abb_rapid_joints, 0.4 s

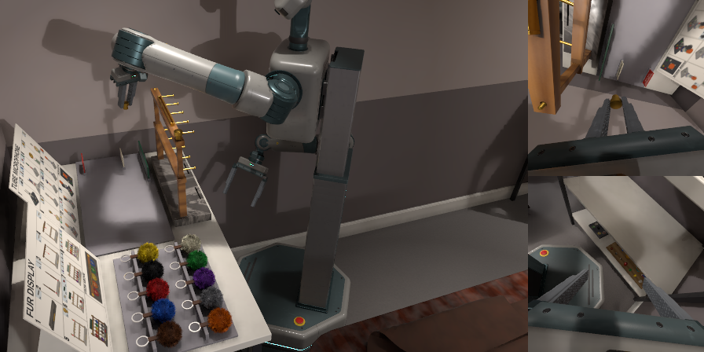R joints -32 10 -14 125 -150 69 -68, 260 -66 641, 24 55 -80, 96 -22 14, 128. L joints 114 21 -116 97 -86 55 46, 691 35 1063, 33 -18 -93, 49 87 1, 27. Torso joints 731. Base. Camera -170 1527 1828, 17 -82 -54, -97 -23 5
T_ROB_R: MoveAbsJ [-31.9,9.9,-14.0,125.3,-150.3,68.6,-67.7], vmax, fine, tool0;
T_ROB_R: g_MoveTo 128.0;
T_ROB_L: MoveAbsJ [114.2,21.2,-116.4,97.4,-85.9,55.0,46.1], vmax, fine, tool0;
T_ROB_L: g_MoveTo 26.9;
Set_torso [730.7];
Set_base [0.0,0.0,0.0];

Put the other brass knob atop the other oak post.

T_ROB_L: MoveAbsJ [121.6,25.9,-106.8,104.4,-72.6,61.8,26.7], vmax, fine, tool0;
T_ROB_L: g_MoveTo 0.0;
Set_base [-0.1,0.0,0.0];
